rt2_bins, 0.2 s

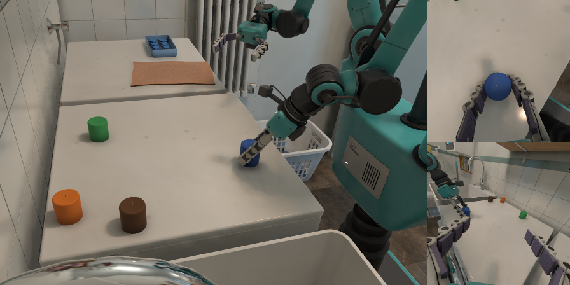R 404 -318 175, 69 68 -24, 70 -72 -1, 116. L 451 -20 31, 40 -37 -84, -68 -73 1, 48. Camera 769 659 534, -26 -80 -54, -96 28 5

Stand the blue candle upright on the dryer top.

0 128 128 128 128 128 128 0 128 128 128 128 128 128 74
